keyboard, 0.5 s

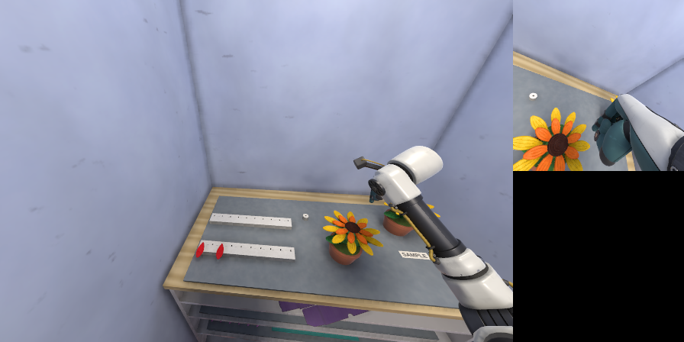R 392 387 438, 1 100 1, 44 -2 90, 0, tips 21 44 80, 17 49 125, 6 44 74, -10 40 66, -22 39 60. Base. Head -10 31. Camera 678, 0 53 85, 100 0 0

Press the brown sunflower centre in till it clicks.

> d14 r49 s4 j1
